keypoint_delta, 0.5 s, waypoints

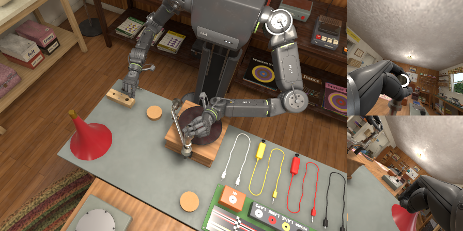R -169 840 614, -12 79 -60, -15 -61 -78, 0, tips 12 35 102, 20 39 105, 5 41 105, -9 35 51, -18 34 46. L 66 699 361, -89 13 -43, -24 67 71, 10, tips 13 -26 103, 19 -46 104, 7 -52 104, -9 -37 46, -18 -35 43. Base. Camera 989, 3 85 52, 100 -3 0

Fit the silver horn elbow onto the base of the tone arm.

R500500500500500500500500500t500503500i500501500m500500500r500500500l500500500 L499507500503493493498506508t497480492i499507497m497512494r500501501l500499500 B500500500
